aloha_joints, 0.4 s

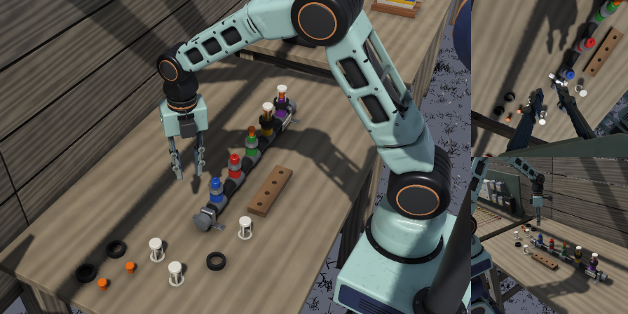R joints -15 28 -11 100 6 53 42, 522 52 176, 0 0 -100, -66 -75 0, 33. Torso joints 416. Base. Camera -74 765 1004, 41 -63 -65, -84 -54 -1
[-0.256, 0.491, -0.195, 1.745, 0.113, 0.918, 0.731, 0.24, 0.416, 0.000, 0.000, 0.000]

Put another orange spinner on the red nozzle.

[-0.401, 0.603, -0.157, 1.624, 0.109, 0.919, 0.887, 0.24, 0.416, 0.000, 0.000, 0.000]
